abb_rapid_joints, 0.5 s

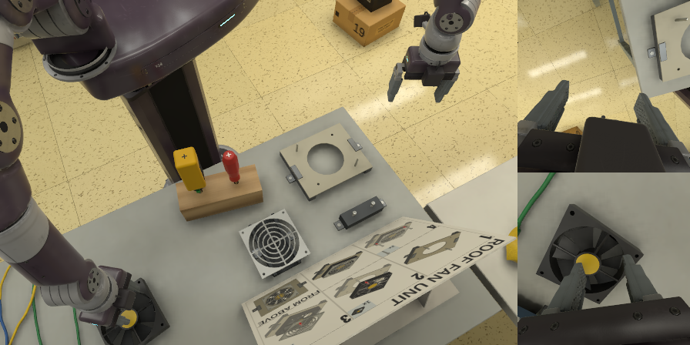R joints 39 50 43 73 1 14 -76, 353 -427 55, 0 0 -100, -60 80 0, 53. L joints 19 52 13 89 0 25 -66, 474 329 153, 1 0 -100, -74 -68 -1, 94. Torso joints 911. Base. Camera 642 -280 821, -36 29 -88, 69 72 -5
T_ROB_R: MoveAbsJ [39.3,50.2,42.9,73.0,0.6,13.9,-76.4], vmax, fine, tool0;
T_ROB_R: g_MoveTo 52.7;
T_ROB_L: MoveAbsJ [18.6,52.5,12.7,89.0,-0.2,25.3,-65.8], vmax, fine, tool0;
T_ROB_L: g_MoveTo 94.0;
Set_torso [910.8];
Set_base [0.0,0.0,0.0];

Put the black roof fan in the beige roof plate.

T_ROB_R: MoveAbsJ [39.9,57.6,39.5,65.8,-0.6,16.5,-76.4], vmax, fine, tool0;
Set_base [0.1,0.2,0.0];
